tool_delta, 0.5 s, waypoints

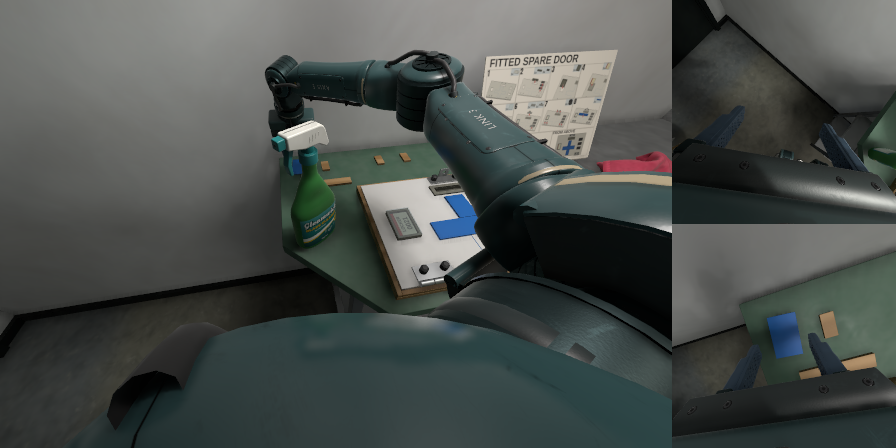R -112 359 590, -2 97 25, 99 -1 11, 66. L -448 108 81, -30 88 36, 78 1 63, 105. Base. Head -31 49. Camera 418, 0 76 65, 100 0 0

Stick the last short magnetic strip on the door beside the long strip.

R495500550500500500500 L500500500 B500500500
